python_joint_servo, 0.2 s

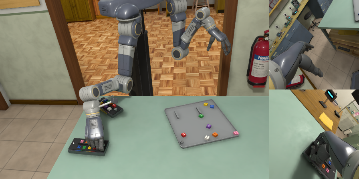R joints 79 31 -7 81 23 -79 -29, 289 -665 28, 0 0 -100, 76 -65 0, 9, tips 18 30 106, 17 65 108, 7 44 74, -10 40 66, -21 39 59. L joints -23 12 26 138 -3 -111 -6, 371 200 138, 0 0 -100, -100 0 0, 96, tips 15 12 123, 21 -106 124, 4 -106 125, -13 -107 122, -28 -104 102. Torso joints 558. Base. Camera 940 -1014 775, -62 56 -55, 72 68 -12
right.servo_j([1.383, 0.533, -0.129, 1.412, 0.393, -1.375, -0.512])
right.gripper.move(0.009)
right.move_thumb(0.018, 0.030, 0.106)
right.move_index(0.017, 0.065, 0.108)
right.move_middle(0.007, 0.044, 0.074)
right.move_ring(-0.010, 0.040, 0.066)
right.move_little(-0.021, 0.039, 0.059)
left.servo_j([-0.401, 0.205, 0.459, 2.404, -0.047, -1.942, -0.112])
left.gripper.move(0.096)
left.move_thumb(0.015, 0.012, 0.123)
left.move_index(0.021, -0.106, 0.124)
left.move_middle(0.004, -0.106, 0.125)
left.move_ring(-0.013, -0.107, 0.122)
left.move_little(-0.028, -0.104, 0.102)
torso.move(0.558)
base.move(0.000, 0.000, 0.000)

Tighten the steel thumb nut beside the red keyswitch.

right.servo_j([1.396, 0.548, -0.129, 1.378, 0.443, -1.389, -0.602])
right.move_thumb(0.018, 0.030, 0.107)
right.move_middle(0.007, 0.044, 0.075)
right.move_little(-0.021, 0.039, 0.060)
left.servo_j([-0.400, 0.204, 0.460, 2.403, -0.046, -1.941, -0.113])
